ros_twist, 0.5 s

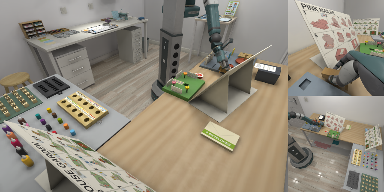R -92 -762 853, 38 -54 -75, -82 -57 0, 10, tips 15 29 124, 16 64 125, 6 45 63. Base. Camera -950 -1406 1357, 28 73 -62, 93 -37 -2

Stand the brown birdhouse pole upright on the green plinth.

twist: {linear: {x: -0.001, y: 0.000, z: 0.010}, angular: {x: 0.00, y: 0.00, z: 0.00}}
gripper: {position: 0.000}
thumb: {thumb_x: 0.000, thumb_y: 0.000, thumb_z: 0.000}
index: {index_x: 0.000, index_y: 0.000, index_z: 0.000}
middle: {middle_x: 0.000, middle_y: 0.000, middle_z: 0.000}
cmd_vel: {linear: {x: 0.000, y: 0.000}, angular: {z: 0.000}}
